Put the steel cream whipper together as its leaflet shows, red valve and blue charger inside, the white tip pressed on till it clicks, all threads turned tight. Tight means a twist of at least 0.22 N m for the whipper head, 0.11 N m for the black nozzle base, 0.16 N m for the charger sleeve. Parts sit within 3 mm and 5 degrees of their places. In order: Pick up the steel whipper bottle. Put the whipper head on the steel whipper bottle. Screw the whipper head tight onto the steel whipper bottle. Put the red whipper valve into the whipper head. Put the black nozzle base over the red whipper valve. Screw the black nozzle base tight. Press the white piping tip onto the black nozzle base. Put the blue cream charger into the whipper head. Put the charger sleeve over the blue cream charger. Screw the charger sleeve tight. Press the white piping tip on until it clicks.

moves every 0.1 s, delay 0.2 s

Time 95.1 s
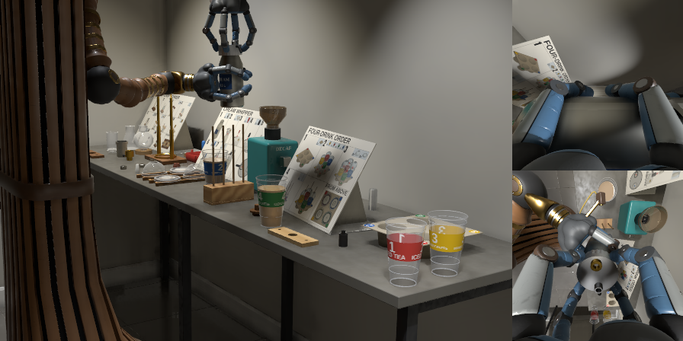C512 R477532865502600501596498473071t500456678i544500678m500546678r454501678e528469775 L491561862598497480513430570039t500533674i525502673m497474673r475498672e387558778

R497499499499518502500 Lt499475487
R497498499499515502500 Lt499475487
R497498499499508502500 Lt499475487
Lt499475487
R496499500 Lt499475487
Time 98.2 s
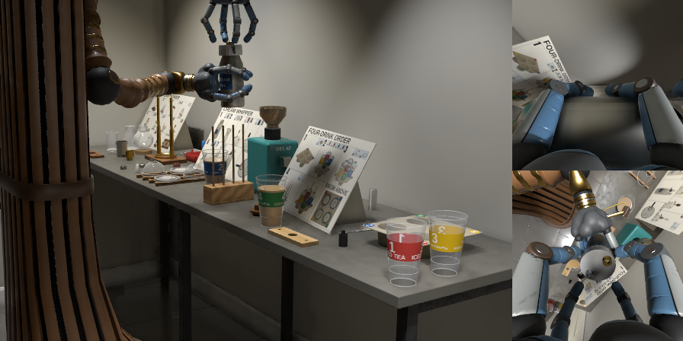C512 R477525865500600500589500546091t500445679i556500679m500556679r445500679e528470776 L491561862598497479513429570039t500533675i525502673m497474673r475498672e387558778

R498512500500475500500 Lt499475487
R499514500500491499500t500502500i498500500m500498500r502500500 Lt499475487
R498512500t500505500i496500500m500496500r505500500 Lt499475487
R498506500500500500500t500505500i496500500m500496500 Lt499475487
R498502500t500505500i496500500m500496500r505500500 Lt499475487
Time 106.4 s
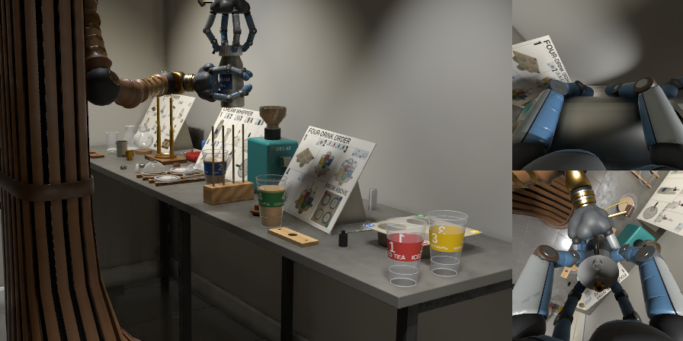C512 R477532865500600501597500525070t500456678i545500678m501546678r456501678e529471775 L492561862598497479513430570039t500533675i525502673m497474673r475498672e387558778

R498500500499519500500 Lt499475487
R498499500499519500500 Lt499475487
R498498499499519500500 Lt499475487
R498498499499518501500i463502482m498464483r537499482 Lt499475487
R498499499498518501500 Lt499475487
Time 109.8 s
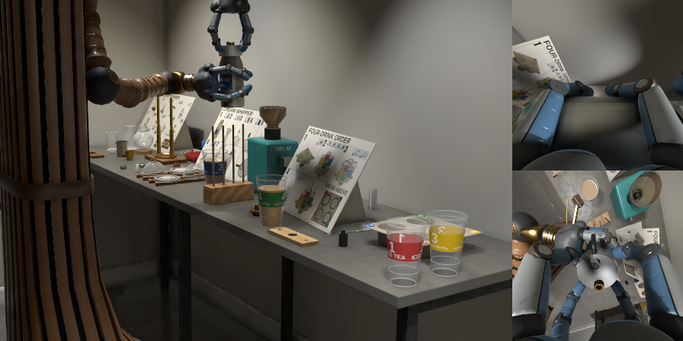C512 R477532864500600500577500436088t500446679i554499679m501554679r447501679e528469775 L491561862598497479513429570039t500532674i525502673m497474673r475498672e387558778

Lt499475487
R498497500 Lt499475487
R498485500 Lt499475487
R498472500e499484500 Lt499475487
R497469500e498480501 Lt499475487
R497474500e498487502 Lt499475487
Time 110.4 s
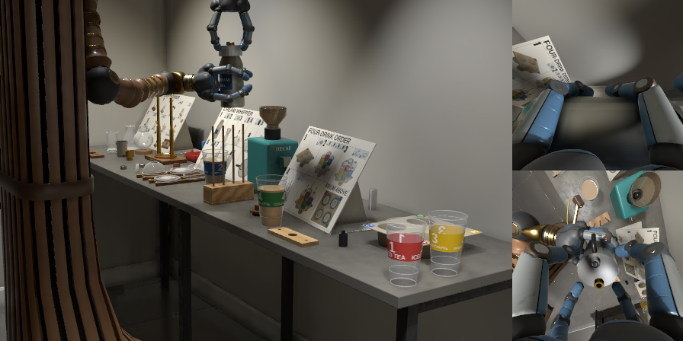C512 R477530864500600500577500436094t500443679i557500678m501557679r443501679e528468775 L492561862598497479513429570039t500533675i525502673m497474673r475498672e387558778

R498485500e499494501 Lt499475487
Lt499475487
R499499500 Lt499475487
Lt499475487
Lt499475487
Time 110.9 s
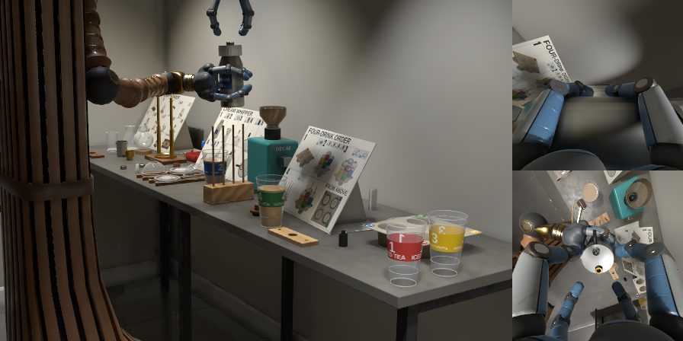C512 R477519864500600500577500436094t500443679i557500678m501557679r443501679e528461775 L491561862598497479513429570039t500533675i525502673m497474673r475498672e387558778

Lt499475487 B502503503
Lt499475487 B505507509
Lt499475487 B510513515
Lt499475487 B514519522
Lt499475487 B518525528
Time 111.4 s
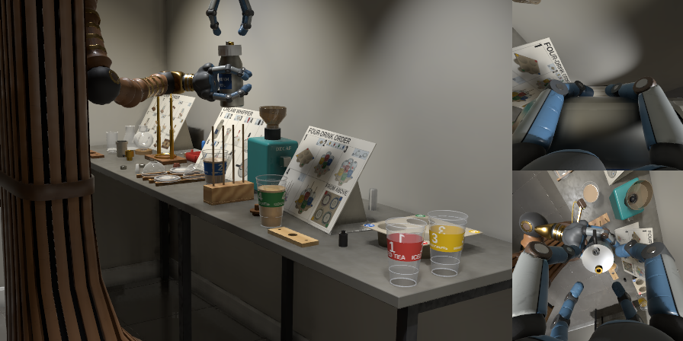C512 R476519866500600500578500437094t500443679i557500678m501557679r443501679e528461779 L491561864598497480512429570039t500533675i525502673m497474673r475498672e387558780

Lt499475487 B521530535
R497499501 Lt499475487 B524536540
Lt499475487 B527540546
Lt499475487 B529544550
Lt499475487 B532548555
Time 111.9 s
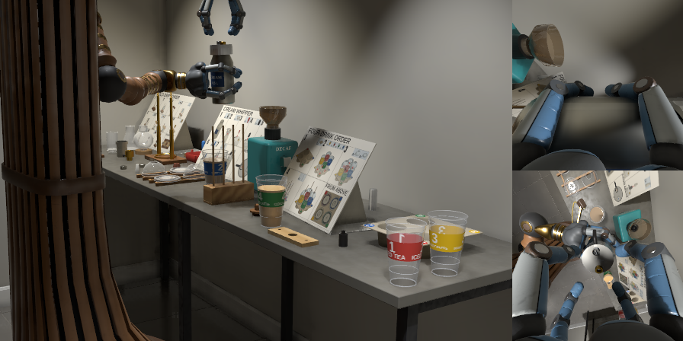C512 R467519897500600500584500446094t500443679i557500678m501557679r443501679e527461815 L481561896600497492504429571039t500533675i525502673m497474673r475498672e388558800

Lt499475487 B534552559
Lt499475487 B536555562
Lt499475487 B537557564
Lt499475487 B538559566
Lt499475487 B539560568
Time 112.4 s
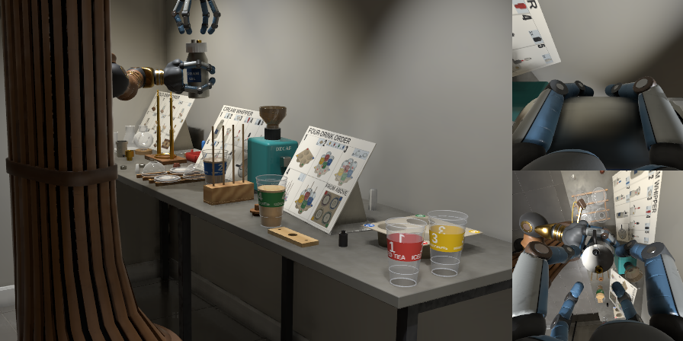C512 R439519946500600500594500465094t500443679i557500678m501557679r443501679e516461879 L454561948599497513489429570039t500533675i525502673m497474673r475498672e383558835

Lt499475487 B539560568
Lt499475487 B539560568
Lt499475487 B538560568
Lt499475487 B538558566
Lt499475487 B537556564
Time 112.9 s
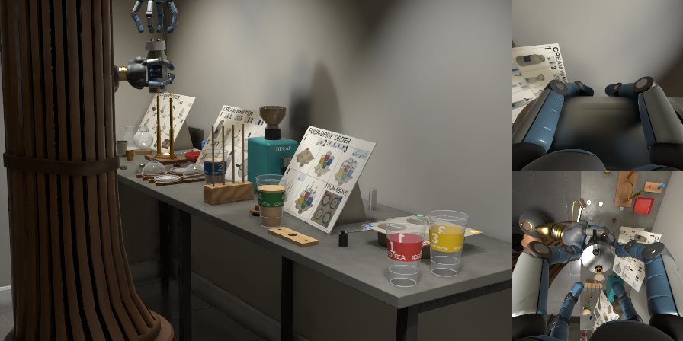C512 R393519997500600500600500490094t500443679i557500678m501557679r443501679e485461952 L407561999593497538471429565039t500533675i525502673m497474673r475498672e367558875

Lt499475487 B535554561
Lt499475487 B533551558
Lt499475487 B531547554
Lt499475487 B529543549
Lt499475487 B526538544
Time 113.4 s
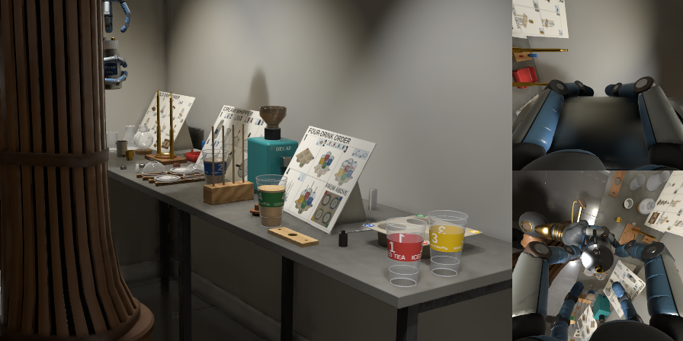C512 R340519999500600500599500514094t500443679i557500678m501557679r443501679e440461999 L351561999581497558457430556039t500533675i525502673m497474673r475498672e344558907

Lt499475487 B523533539
Lt499475487 B520528533
Lt499475487 B517523526
Lt499475487 B513518520
Lt499475487 B508512514
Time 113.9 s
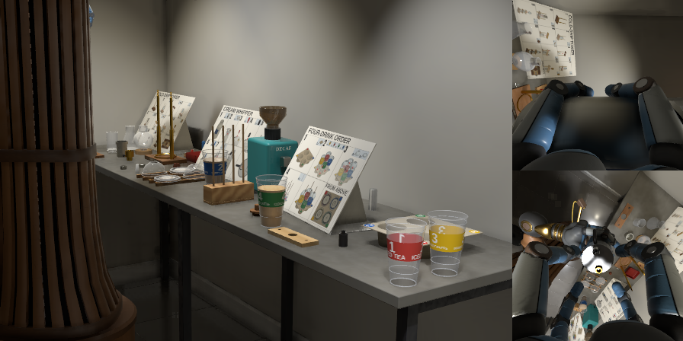C512 R297519999501600500595499531094t500443679i557500678m501557679r443500679e398461999 L307561999570497571448430548039t500533675i525502673m497474673r475498672e321558928

Lt499475487 B504506507
Lt499475487
Lt499475487
Lt499475487
Lt499475487
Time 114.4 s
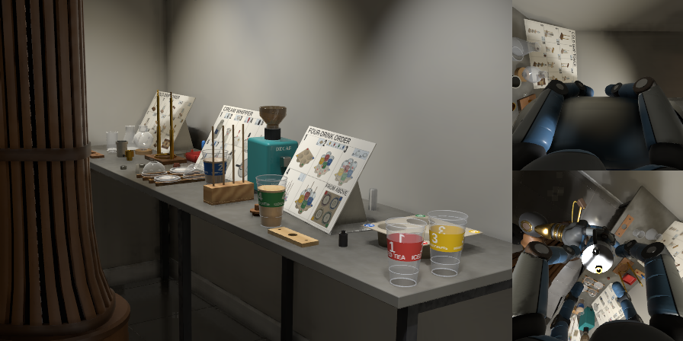C512 R288519999501600500594499534094t500443679i557500678m501557679r443500679e391461999 L297561999567497574446430546039t500533675i525502673m497474673r475498672e318558930

Lt499475487
Lt499475487
Lt499475487
Lt499475487
Lt499475487
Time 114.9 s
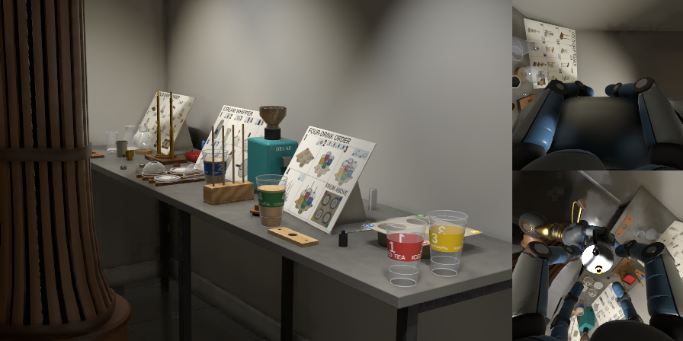C512 R289519999500600500594500534094t500443679i557500678m501557679r443500679e391461999 L298561999567497574446429546039t500533675i525502673m497474673r475498672e318558931

Rr501500500 L500499498500500500500t499475487
R511499503500498500500t500506500i494500500m499494500r506500500 Lt499475487
R530499509500494500500t500512500i489500500m499489500r512500500 Lt499475487
R545500513500491500500t500512500i489500500m500489500r512500500 Lt499475487
R551501514500490500500t500512500i489500500m500488500r512500500e547507483 Lt499475487
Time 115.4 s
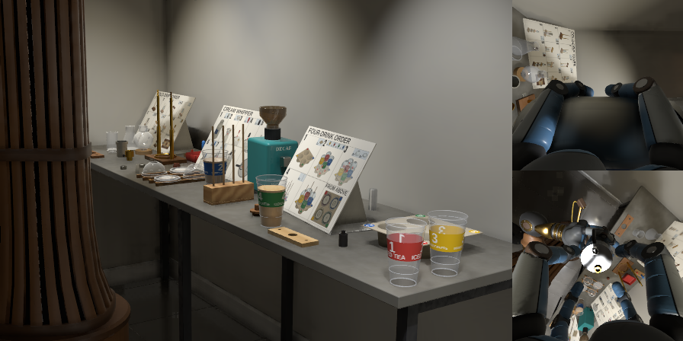C512 R291519999500600500593500535092t500444679i556500678m500556679r444500679e393462999 L298561999567496574446429546039t500533675i525502673m497474673r475498672e318558930

R552502515500491500500t500512500i489500500m500488500r513499500e545508481 L500498499t499475487
R551505515500491499500t500512500i489500500m500488500r513500500e545509479 Lt499475487
R549510515500490499500t500512500i489500500m500488500r513500500 Lt499475487
R548513515500490499500t500512500i488500500m500488500r513500499 Lt499475487
R548517515500490499500t500510500i488500500m500488500r508500500 Lt499475487
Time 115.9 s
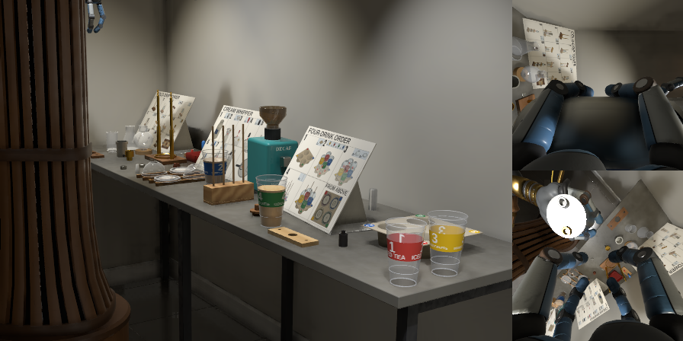C512 R318520999499600500586500551055t500464679i540500679m500538679r463500679e418466999 L299561999567496574446429546039t500533675i525502673m497474673r475498672e318558931

R547520514500490499500t500505500i489500500m500495500r506500500e535517475 Lt499475487
R546523513500491499500t500503500i495500500m500494500r504500500e531516475 Lt499475487
R545524513501491499500t500501499i499500499m500498499r502500499e528514475 L499497498499500501500t499475487
R544525513501490499500t500505498i495500497m500493497r507500497 L498496497t499475487
R544525513501490499500t500501500i498500500m500498500r501500500 L497496497498500502500t499475487
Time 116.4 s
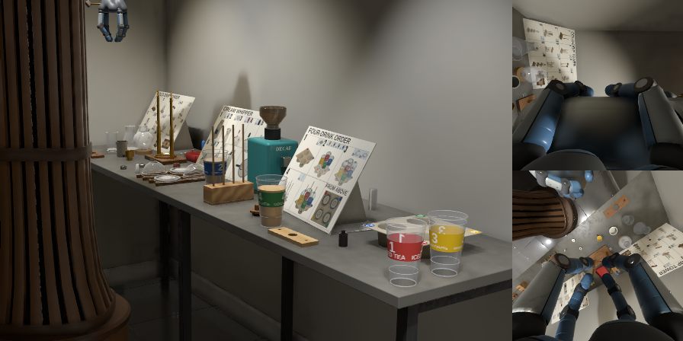C512 R345531999500600499574501567029t500477679i524500679m500525679r475500679e438476999 L298561999567496574446429546039t500533675i525502673m497474673r475498672e318558931

R544526513500491500500 L497497498t499475487
R544525513500491500500t500498501e520512476 L498496498t499475487
R545525513501490499500e518508477 L498497498499500501500t499475487
R545525513501490499500 Lt499475487
R544525512501490499500 Lt499475487
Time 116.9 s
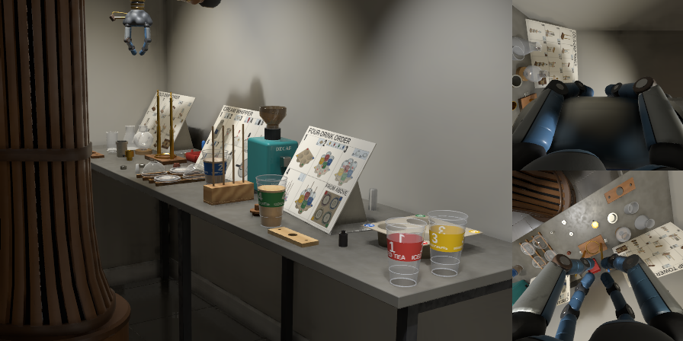C512 R370545999499600499561501579024t500478679i523500679m500522679r478500679e450484999 L298560999567498574447429547039t500533675i525502673m497474673r475498672e317559931

R544525513501490499500e511510482 Lt499475487
R544525513501491500500e509508484 Lt499475487
R545525513501491500500 Lt499475487
R544525512501490499500 Lt499475487
R544525513501490499500 Lt499475487
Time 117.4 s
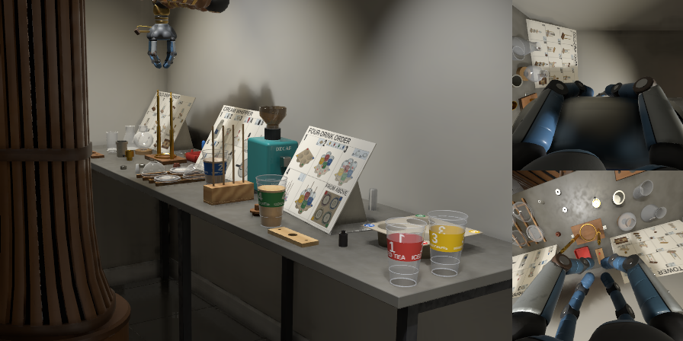C512 R395560999500600500545501590025t500478679i522500679m500522679r478500679e457490999 L298560999567499574447429547039t500533675i525502673m497474673r475498672e317558931

R541529512500490499500e501510495 Lt499475487
R539533511501490499500e500510497 Lt499475487
R533537510501492499500e497515499 Lt499475487
R525542508501496499500e494521501 Lt499475487
R516546505501498499500e492523503 Lt499475487
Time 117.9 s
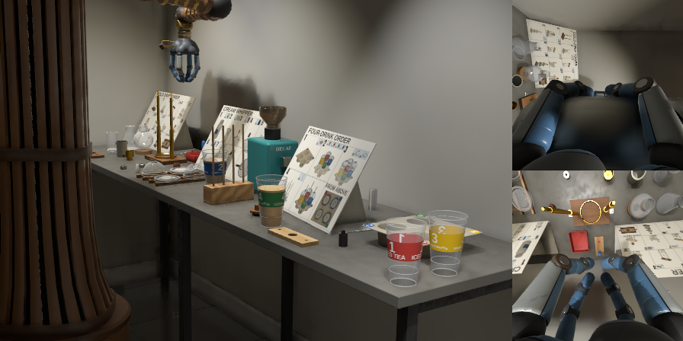C512 R419576999500600499526501596025t500478679i522500679m500522679r478500679e459496997 L298560999567499574447429547039t500533675i525502673m497474673r475498672e317559931

R510548502e491525503 Lt499475487
R504549501e489526503 Lt499475487
R499550500e487527504 Lt499475487
R497550499e486527505 Lt499475487
R497550499e485527505 Lt499475487
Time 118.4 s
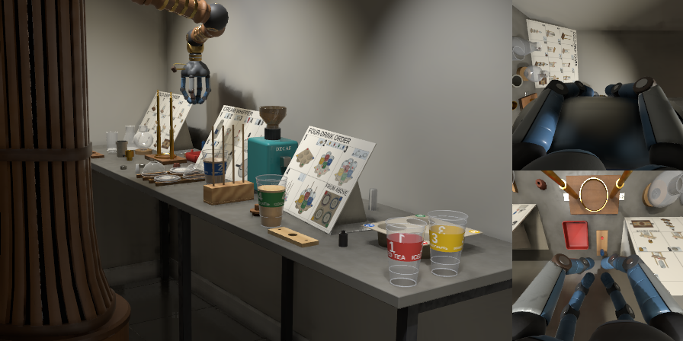C512 R429602999500600499522501598025t500478679i522500679m500522679r478500679e455508998 L298560999567499574447429547039t500533675i525502673m497474673r475498672e317559931

R498550499e483526506 Lt499475487
R497550499e481526507 Lt499475487
R497545499e481524508 Lt499475487
R497536499e484520506 Lt499475487
R497522499e489512505 Lt499475487
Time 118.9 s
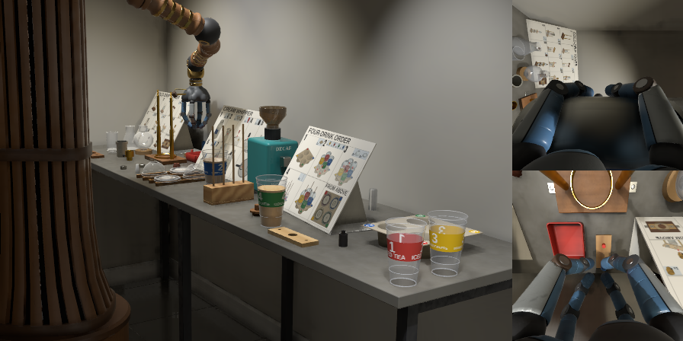C512 R429631999500600499522501598025t500478679i522500679m500522679r478500679e447522999 L298560999567499574447429547039t500533675i525502673m497474673r475498672e317558931

Lt499475487
R499499499 Lt499475487
Lt499475487
Lt499475487
Lt499475487
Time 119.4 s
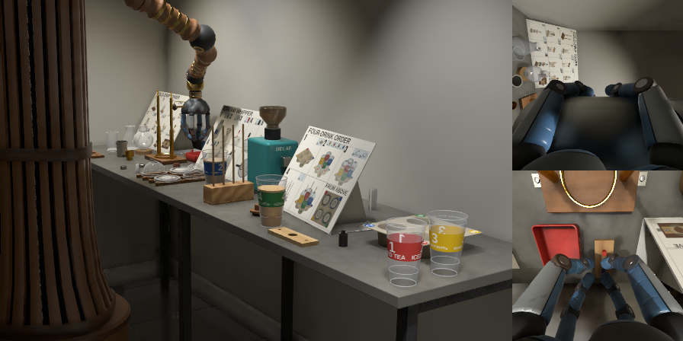C512 R429642999501600500522500598025t500478679i522500679m500522679r478500679e443527999 L298560999567499574447429547039t500533675i525502673m497474673r475498672e317559931

Lt499475487
Lt499475487
Lt499475487
Lt499475487
Lt499475487
Lt499475487
Lt499475487
R499498499 L499497499t499475487
Lt499475487
R499498500 Lt499475487
L498499498t499475487
R499498499 Lt499475487
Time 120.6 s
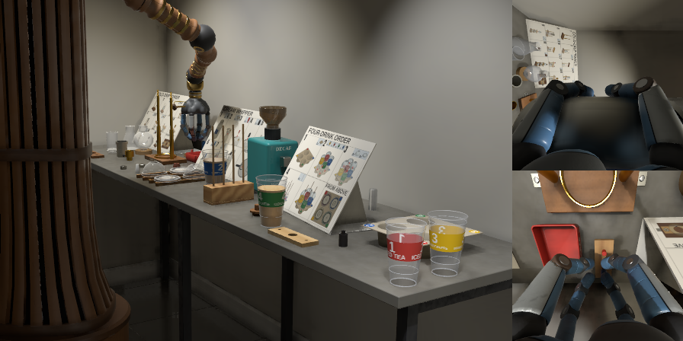C512 R429642999501600500522500598025t500478679i522500679m500522679r478500679e443527999 L298560999567499574447429547039t500533675i525502673m497474673r475498672e317559931

R498501499 Lt499475487
R493511501 Lt499475487
R489521503 Lt499475487
R488526503501500501500 Lt499475487
R491524502 Lt499475487
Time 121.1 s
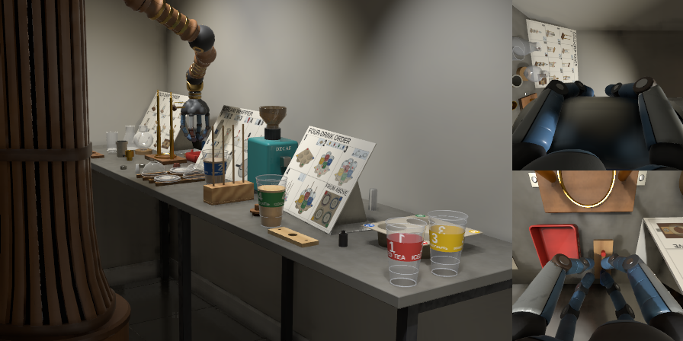C512 R428644999500600500522500598025t500478679i522500679m500522679r478500679e441528999 L297560999567499574447429547039t500533675i525502673m497474673r475498672e317559931

R495520500 Lt499475487
R498514499 Lt499475487
R499507498 Lt499475487
R499501499 Lt499475487
Lt499475487
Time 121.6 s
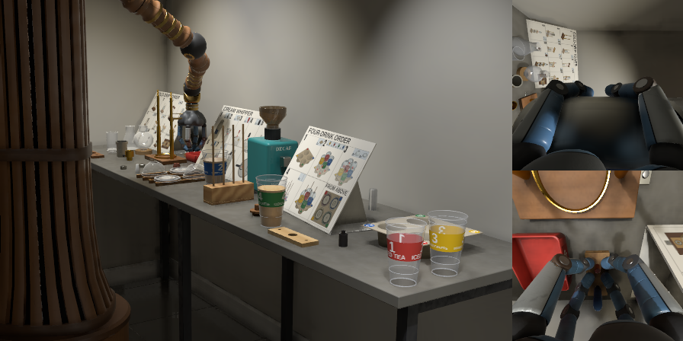C512 R424656999499600500522500598025t500478679i522500679m500522679r478500679e433535999 L297560999567499574447429547039t500533675i525502673m497474673r475498672e317559931

Rt500503500i497500500m500496500r503500500 Lt499475487
Rt500505500i495500500m500495500r505500500 Lt499475487
Rt500505500i495500500m500494500r505500500 Lt499475487
Rt500505500i495500500m500494500r506500500 Lt499475487
Rt500505500i495500500m500494500r506500500 Lt499475487
Rt500505500i495500500m500494500r506500500 Lt499475487
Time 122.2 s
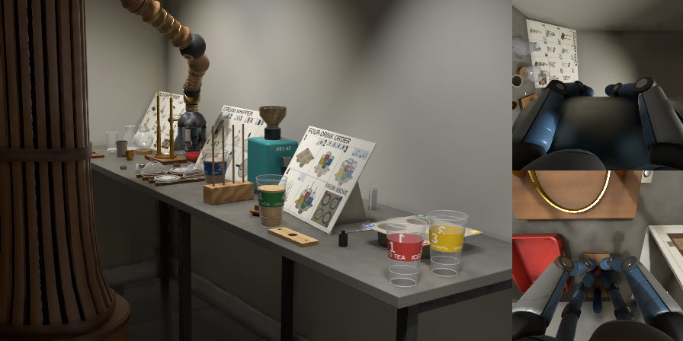C512 R424657999499600501522500598017t500482679i519500679m500518679r481500679e433536999 L297560999567499574447429547039t500533675i525502673m497474673r475498672e317559931

Rt500505500i494500500m500493499r506500499 Lt499475487
Rt500500499i494500500m500498499r501500499 Lt499475487
Rt500504498i495500497m500493496r506500497 Lt499475487
Rt500508495i490500493m500487492r512500493 Lt499475487
Rt500509495i490500492r514500492 Lt499475487
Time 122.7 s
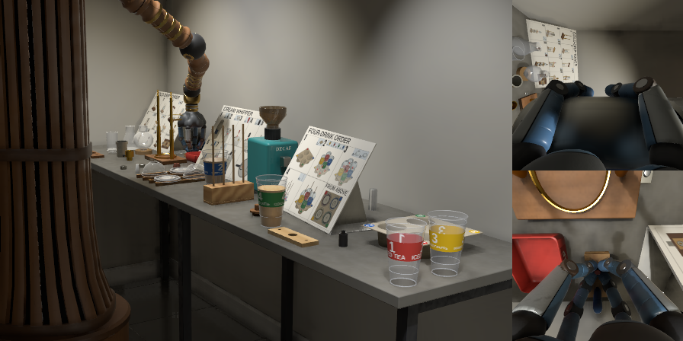C512 R424657999500600501522499598009t500486680i514500680m500514681r486500680e433536999 L297560999567499574447429547039t500533675i525502673m497474673r475498672e317559931

Rr513500493 Lt499475487
Lt499475487
Rr512500494 Lt499475487
Lt499475487
R499493499e500495504 Lt499475487
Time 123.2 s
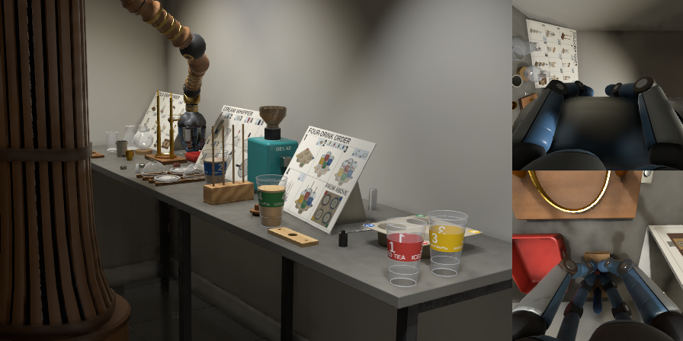C512 R424657999499600501522500598007t500487679i513500679m500513680r487500679e433536999 L297560999567499574447429547039t500533675i525502673m497474673r475498672e317559931

R499475499e511486500 Lt499475487
R500456499e520480496 Lt499475487
R500446498i489500494m499487493r512500493e523477494 Lt499475487
R500443498t500509495i487500493m499485492r514500492e521475495 Lt499475487
R499443499499499500500t500510494i486500492m499484491r515500491e518474497 Lt499475487
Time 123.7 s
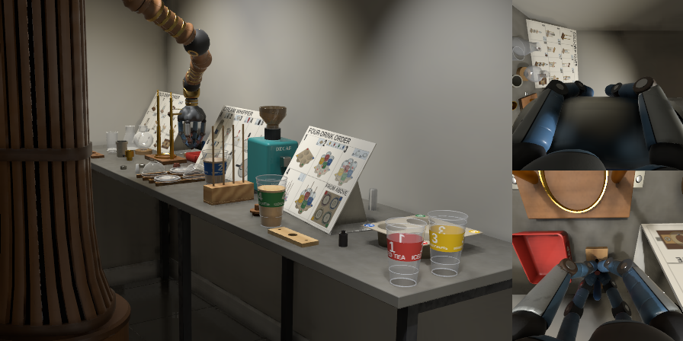C512 R424648999500600501522499598007t500486679i513500679m500513680r487500679e439530999 L297560999567499574447429547039t500533675i525502673m497474673r475498672e317558931

R499443499t500511494m499483490r516500490e516474499 Lt499475487
R499443499e515474499 Lt499475487
R499443499i485500492e513473499 L499498499t499475487
R499443499r516499491e511473500 Lt499475487
R498442499e510473500 Lt499475487
